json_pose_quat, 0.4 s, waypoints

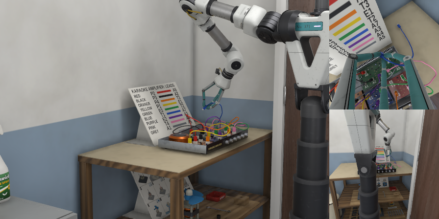R -73 -666 995, 3 -59 -81, -69 57 -45, 5, tips 0 -18 199, 5 1 200, -3 1 200. Base. Camera 1673 1066 1345, -64 -76 -15, -76 64 0
{"arm": {"position": [-0.073, -0.666, 0.995], "rotation": [0.101, 0.358, -0.881, 0.294], "gripper": 0.005, "thumb": [0.000, -0.018, 0.199], "index": [0.005, 0.001, 0.200], "middle": [-0.003, 0.001, 0.200]}, "base": [0.000, 0.000, 0.000]}

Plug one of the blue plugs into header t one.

{"arm": {"position": [-0.070, -0.630, 1.014], "rotation": [0.158, 0.562, -0.803, 0.117], "gripper": 0.011, "thumb": [0.000, -0.007, 0.196], "index": [-0.012, -0.007, 0.193], "middle": [0.013, -0.008, 0.192]}}
